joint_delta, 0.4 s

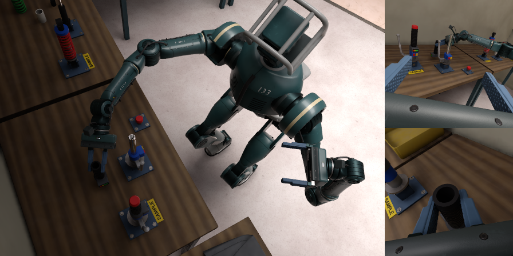R joints 92 26 -90 52 -58 37 -37, 740 -106 129, 59 63 -50, 73 -68 0, 32. L joints 16 45 60 136 -64 87 -1, 289 302 303, 67 -74 -7, -74 -67 0, 110. Torso joints 241. Base. Camera 830 344 1227, -37 -30 -88, -76 64 10

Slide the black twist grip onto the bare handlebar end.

R601516489535482560590468 B500500500
